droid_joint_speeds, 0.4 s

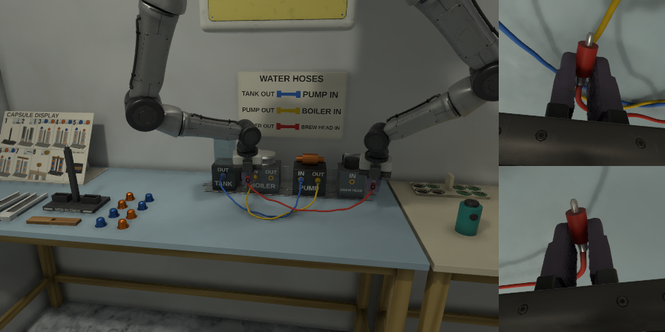R joints 13 51 -72 99 19 -54 78, 286 -299 98, 19 -4 -98, -20 -98 0, 14. L joints 8 25 -62 95 8 -72 69, 301 112 97, 19 2 -98, 13 -99 0, 15. Torso joints 661. Base. Camera -822 -46 549, 93 13 -34, 13 -99 -1

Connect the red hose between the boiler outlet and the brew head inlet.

[0.19, 0.02, -0.16, -0.09, 0.15, 0.14, -0.39, 1.00, 0.12, -0.04, -0.09, -0.08, 0.09, 0.06, -0.29, 1.00, 0.002, 0.000, 0.000, 0.000]
